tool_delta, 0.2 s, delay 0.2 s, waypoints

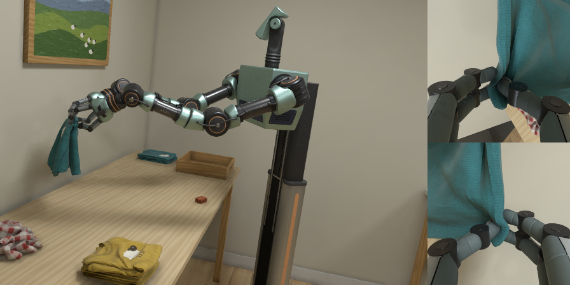R -516 274 1545, -62 53 -58, -53 -83 -20, 0, tips 0 -6 142, 12 10 146, -12 7 144. L -468 272 1421, -84 54 3, 53 82 21, 0, tips 0 6 142, 12 -9 146, -12 -10 145. Base. Camera 646, 2 19 98, 99 -12 0

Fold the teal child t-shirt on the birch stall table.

R502500501501500500500t500517490i500482492m500486494 L498500500t500484490i500517491m500517492 B498497494
